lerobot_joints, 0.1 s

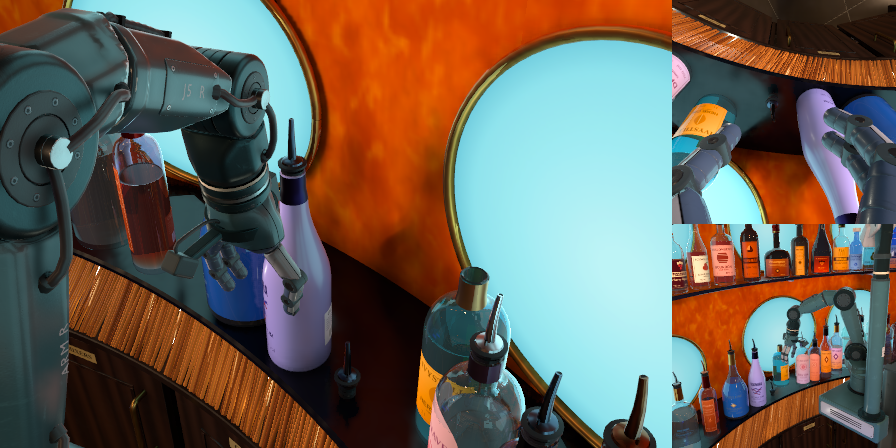R joints 39 -70 6 110 -1 54 -76, 443 71 246, 15 7 -99, -30 95 2, 57, tips 0 -38 122, 10 34 123, -10 34 123. Torso joints 924. Camera 173 -410 706, 49 65 -57, 80 -60 0
{"j1.pos": 38.9, "j2.pos": -69.7, "j3.pos": 6.3, "j4.pos": 110.1, "j5.pos": -1.3, "j6.pos": 53.9, "j7.pos": -76.2, "grip.pos": 54, "thumb_x.pos": 0.0, "thumb_y.pos": -37.9, "thumb_z.pos": 122.3, "index_x.pos": 9.7, "index_y.pos": 33.7, "index_z.pos": 123.1, "middle_x.pos": -9.7, "middle_y.pos": 33.7, "middle_z.pos": 123.1, "t1.pos": 924.3}

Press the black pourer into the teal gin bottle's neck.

{"j1.pos": 40.2, "j2.pos": -68.8, "j3.pos": 13.4, "j4.pos": 112.0, "j5.pos": -0.7, "j6.pos": 41.9, "j7.pos": -83.6, "grip.pos": 48, "thumb_x.pos": 0.0, "thumb_y.pos": -32.9, "thumb_z.pos": 121.3, "index_x.pos": 9.7, "index_y.pos": 26.7, "index_z.pos": 122.1, "middle_x.pos": -9.7, "middle_y.pos": 26.7, "middle_z.pos": 122.1, "t1.pos": 924.3}
